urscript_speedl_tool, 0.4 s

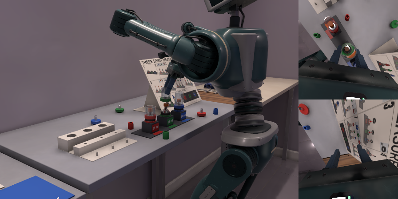R 209 189 1678, 1 100 0, -80 1 60, 54. L 75 249 1268, -37 93 -5, -14 0 99, 41. Base. Camera 406, 0 22 98, 100 0 0

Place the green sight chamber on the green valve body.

speedl(in_tool([0.000, 0.000, 0.000, 0.00, 0.00, 0.00]), a=5) # right
rq_move(130) # right
speedl(in_tool([-0.004, 0.000, 0.007, 0.00, 0.00, 0.00]), a=5) # left
rq_move(182) # left
set_base([0.000, 0.000, 0.000])
